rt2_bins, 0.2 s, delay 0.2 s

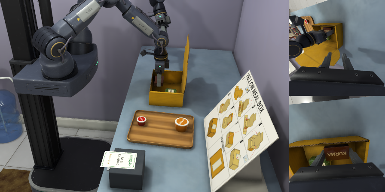R 510 38 859, 0 0 -100, -2 100 0, 74. L 525 222 1018, 29 -57 -77, 18 82 -54, 35. Base. Camera 578 -1299 1593, -9 84 -53, 99 12 2

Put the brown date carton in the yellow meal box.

0 128 128 121 128 129 128 54 128 128 128 128 128 128 173 128 128 128
